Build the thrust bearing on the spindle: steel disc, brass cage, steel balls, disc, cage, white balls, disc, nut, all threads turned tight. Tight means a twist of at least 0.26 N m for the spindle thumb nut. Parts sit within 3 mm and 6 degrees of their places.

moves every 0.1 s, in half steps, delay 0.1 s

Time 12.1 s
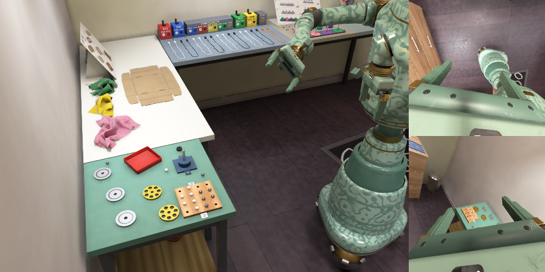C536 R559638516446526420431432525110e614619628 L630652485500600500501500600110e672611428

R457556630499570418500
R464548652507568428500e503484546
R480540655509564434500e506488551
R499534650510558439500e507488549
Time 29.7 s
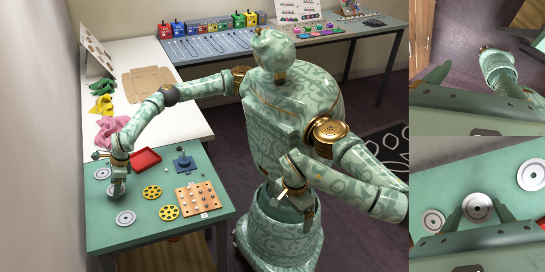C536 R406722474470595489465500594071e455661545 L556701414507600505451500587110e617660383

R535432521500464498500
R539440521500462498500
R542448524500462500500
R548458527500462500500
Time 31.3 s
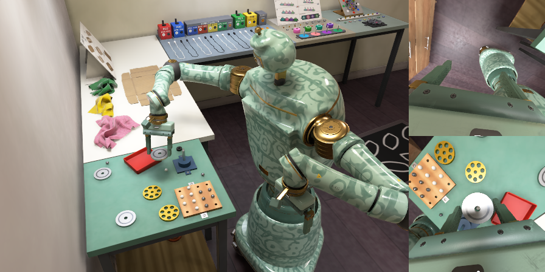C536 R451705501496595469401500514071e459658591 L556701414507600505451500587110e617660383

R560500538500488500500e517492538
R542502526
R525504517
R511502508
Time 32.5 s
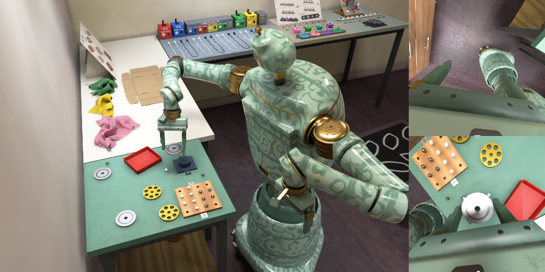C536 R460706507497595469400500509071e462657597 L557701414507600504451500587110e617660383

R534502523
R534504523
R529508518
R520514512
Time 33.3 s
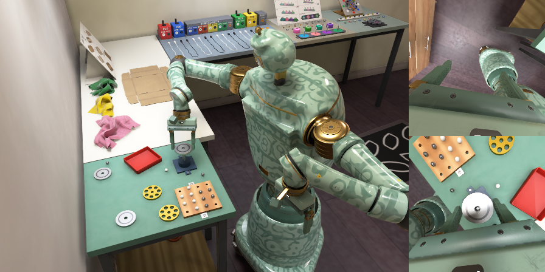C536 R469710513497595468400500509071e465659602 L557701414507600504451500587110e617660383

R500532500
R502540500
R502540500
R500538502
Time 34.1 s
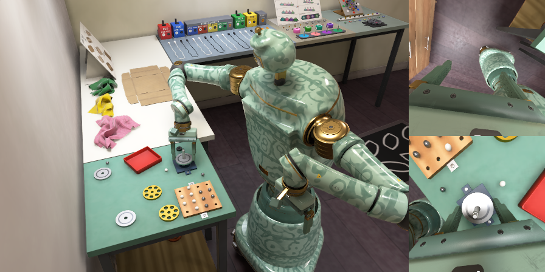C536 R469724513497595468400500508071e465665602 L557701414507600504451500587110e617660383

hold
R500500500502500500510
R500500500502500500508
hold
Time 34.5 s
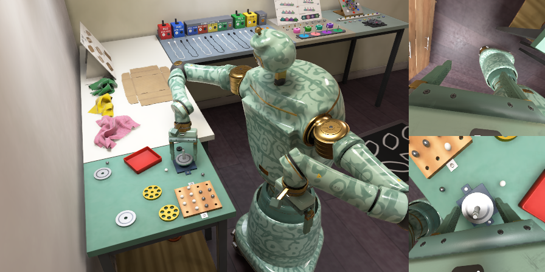C536 R469724513497595469400500509081e465665602 L557701414507600504451500587110e617660383

R502498500
hold
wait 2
R500484500
R497472495
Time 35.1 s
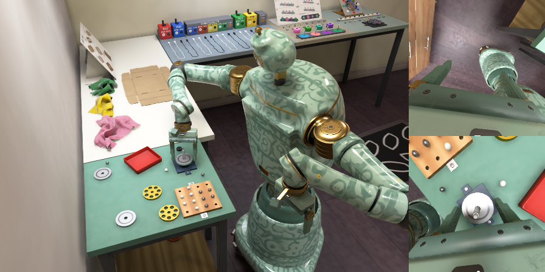C536 R469724513497595469400500509079e465665602 L557701414507600504451500587110e617660383

R478472474506500499500
R459482448513500498506
R445492427519500497500
R440498420523502498500
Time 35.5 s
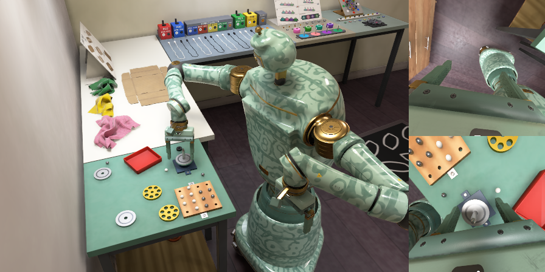C536 R463719505498597475400500508085e458662588 L557701414507600504451500587110e617660383

R436498417525500499500
R436498417522500500500
R437504421520500500500
R441510424518500499500
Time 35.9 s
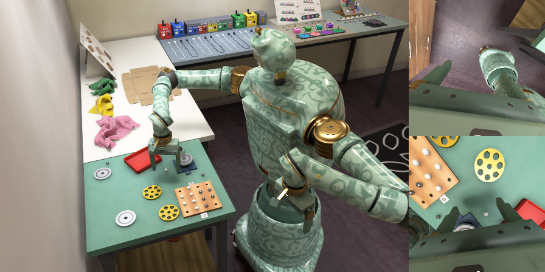C536 R450719488500600492400501509085e454660562 L557701414508600504451500587110e617660383

R451520436512500500500
R464526453506500501500
R475522471
R485514483
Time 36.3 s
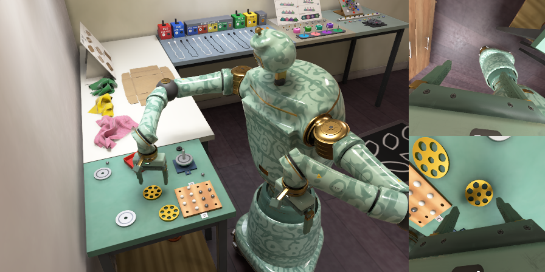C536 R442723477501600500400501508085e455661548 L557701414508600504451500587110e617660383

R495508493
hold
R500500502
hold
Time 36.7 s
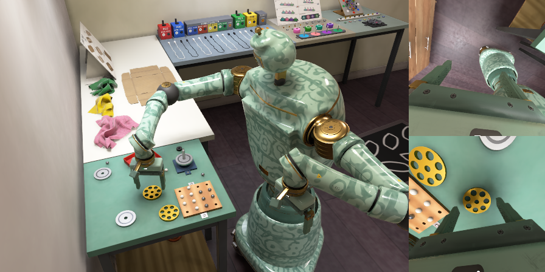C536 R440725474501600500400501508085e455663545 L557701414507600504451500587110e617660383

hold
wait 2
R502508500
R502520500
R502530500500500502500
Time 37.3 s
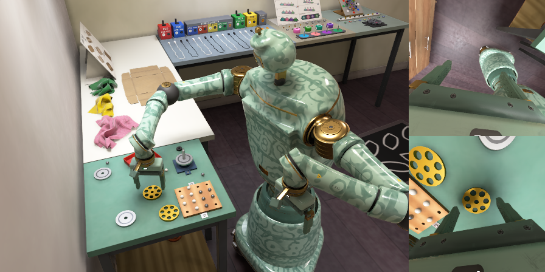C536 R440725474501600500400501509085e455663545 L557701414507600504451500587110e617660383

R502532500
R502522500
R500512502
hold
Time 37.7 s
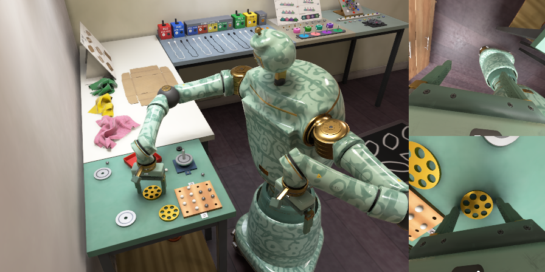C536 R440731474500600500400500508085e456667545 L557701414507600504451500587110e617660383

hold
hold
R502498500502502500480
hold
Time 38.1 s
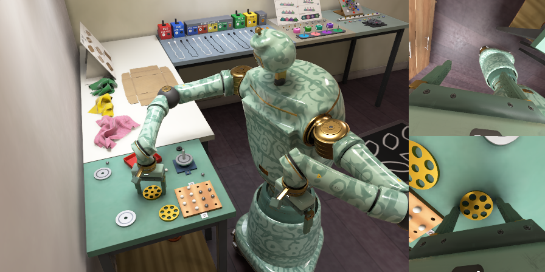C536 R440732475500600500400500509080e456667545 L557701414507600504451500587110e617660383

R500498500500500500500
hold
hold
R502498500
R502498500500500500490
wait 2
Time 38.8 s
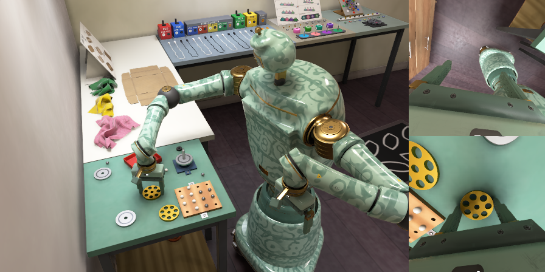C536 R440732474500600500400500509071e456667545 L557701414507600504451500587110e617660383

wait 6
R502484502
R505468505
R511444516500502500500e494458521
R521426528500506500500
R529414540500510500500
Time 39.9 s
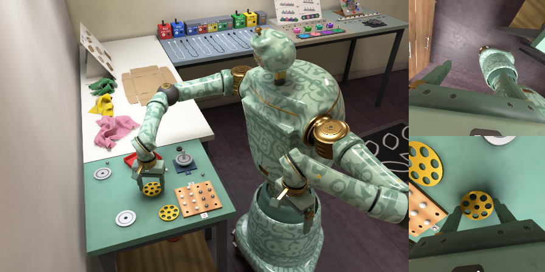C536 R441724477499600500401499510071e455660549 L556701414507600504451500587110e617660383

R537414550500512500500
R545426561500512498500
R553444573502510498500
R559466578502510498500
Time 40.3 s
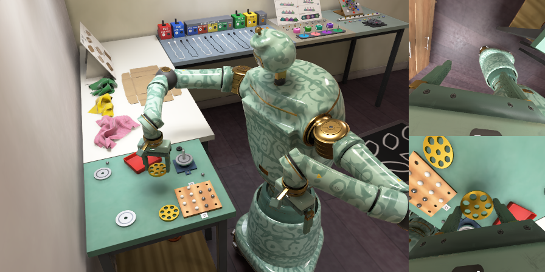C536 R449708487499600499402499518071e454649562 L557701414507600505451500587110e617660383

R559484578500510498500
R552498571
R542502557
R528504536
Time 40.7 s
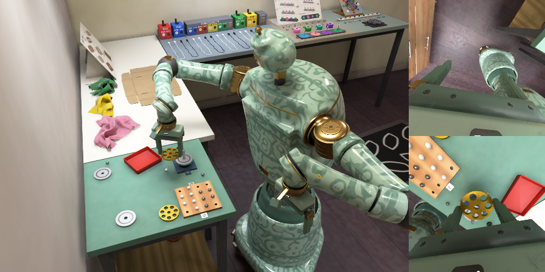C536 R459705501499600499403499523071e456647574 L557701414507600505451500587110e617660383

R516504521
hold
R503500505
hold
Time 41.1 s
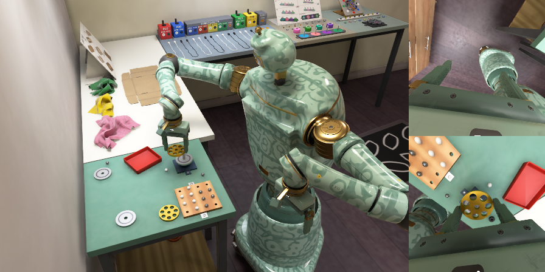C536 R463706506500600500403500523071e456647579 L557701414507600504451500587110e617660383

hold
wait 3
R508500510500502500500
R516502521
R523502531
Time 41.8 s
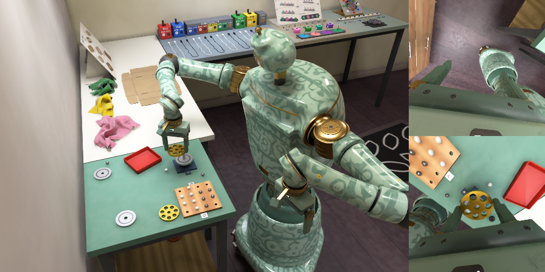C536 R464706507500600500403500523071e456647579 L557701414507600504451500587110e617660383

R524504533
R522508526
R515512517
R508518510
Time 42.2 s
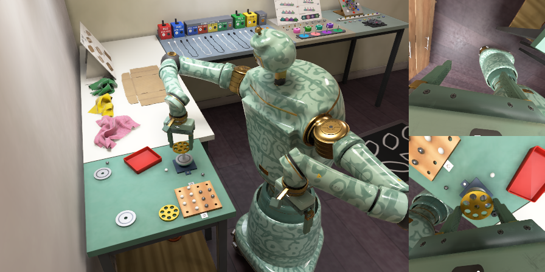C536 R468708513500600500403500524071e458648585 L557701414507600504451500587110e617660383

R503522505
R502522502
R500520500
R500526500
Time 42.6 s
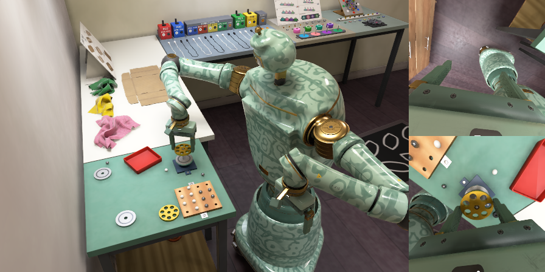C536 R469712514500600500403500524071e458650586 L557701414507600504451500587110e617660383

R500534500
R500536500
R500534500
R500524500
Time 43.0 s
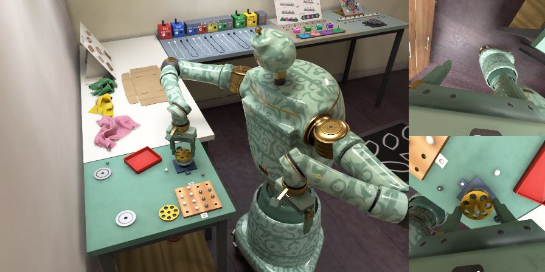C536 R469719514500600500403500524071e457654585 L557701414507600504451500587110e617660383

R500512500
hold
hold
hold
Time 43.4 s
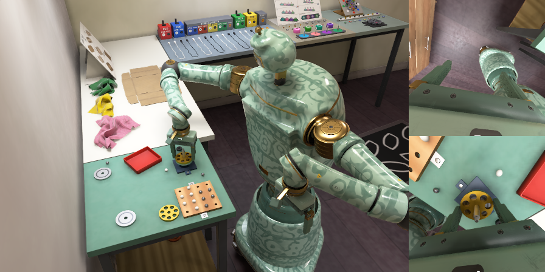C536 R469723514500600500403500524071e457656585 L557701414507600504451500587110e617660383

R500500500500502500510
R500500500500502500508
hold
hold
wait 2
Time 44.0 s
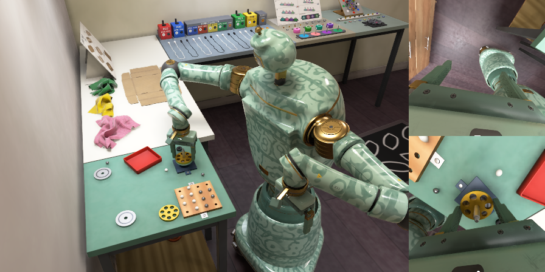C536 R469723514500600500403500525071e457656585 L557701414507600504451500587110e617660383

hold
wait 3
R502488502
R504476501500496500500
R512472490500488500500
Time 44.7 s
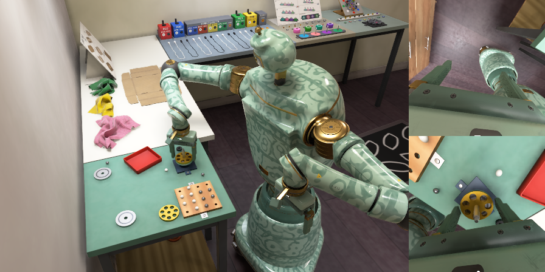C536 R469721514500600500403500525079e457655585 L557701414507600504451500587110e617660383

R522478482500478500500
R529486475500470500500
R534494472500466500500
R534500472500466500500
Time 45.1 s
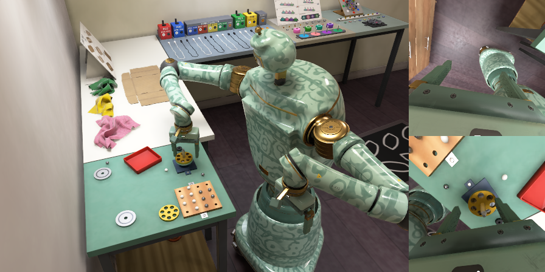C536 R473718511500600500401500511079e456653581 L557701414507600504451500587110e617660383

R531502473500466500500
R529504473500466500500
R531508473500466500500
R531512473500468500500
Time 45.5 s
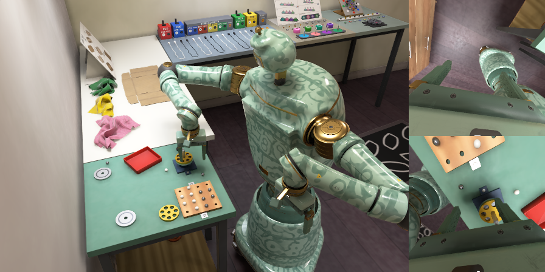C536 R479718505500600500401500486079e454654573 L557701414507600504451500587110e617660383

R529516473500470500500
R527518477500476500500
R524520480500484500460
R519516485500494500460
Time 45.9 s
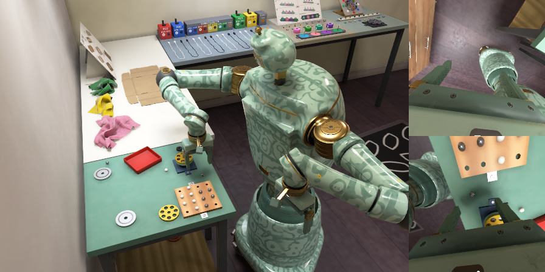C536 R485721499500600500406500465079e454657564 L557701414507600504451500587110e617660383

R512512490500498500465
hold
hold
hold
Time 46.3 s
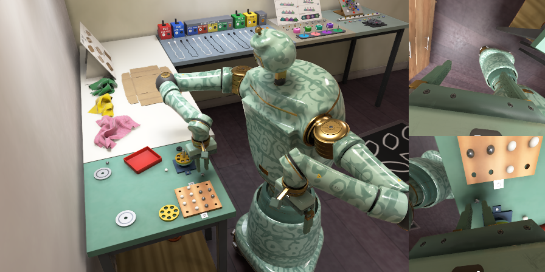C536 R488724497500600501408500462023e454659560 L557701414507600504451500587110e617660383

hold
hold
R502510500
R502522498
R500530498498502500500
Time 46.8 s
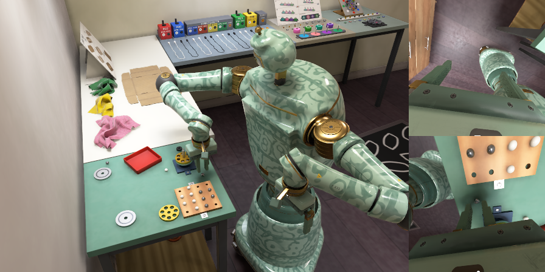C536 R488726497500600500408500462023e454661559 L557701414507600504451500587110e617660383

R500532498
R500524500
R500514500
hold
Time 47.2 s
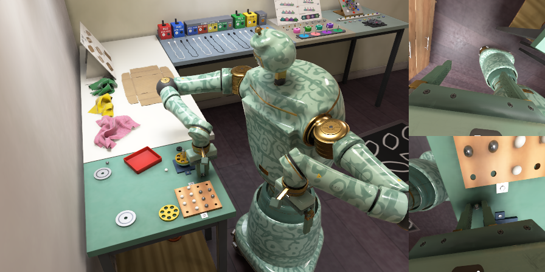C536 R488731497500600500407500463023e454664560 L557701414507600504451500587110e617660383

hold
hold
R502500500500500500488
hold
hold
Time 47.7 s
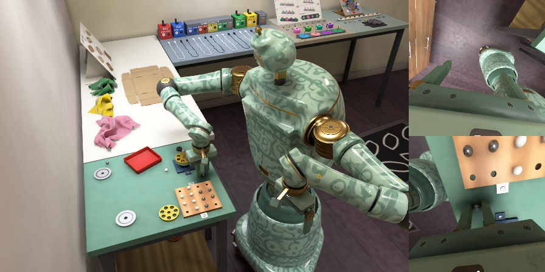C536 R488732497500600500407500463014e454665560 L557701414507600504451500587110e617660383

hold
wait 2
R500484500
R500466502
R497440504500498500500
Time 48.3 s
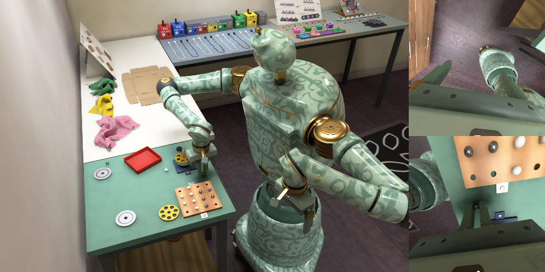C536 R488730496500600500407500463013e454664560 L557701414508600504451500587110e617660383

R495420503500494500500
R495404505500490500500
R492398509500490500500
R487400524500488500500e509440536
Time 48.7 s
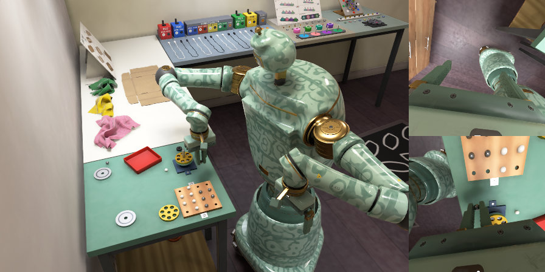C536 R487713497500600499409500458013e454653562 L557701414507600504451500587110e617660383

R478412541502488500500e510454557
R462446562502488498500
R445478575500488498500
R427500566500488500500
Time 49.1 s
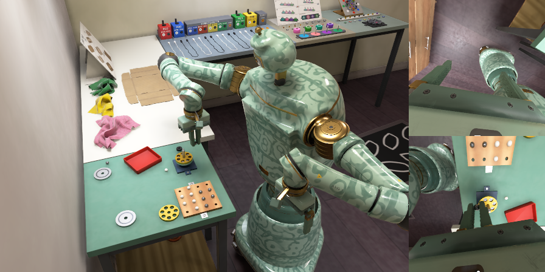C536 R481698507500600500413500451013e456643573 L557701414507600505451500587110e617660383

R414514545502488500500
R424544524502490500500
R444570516502492500500
R467576512
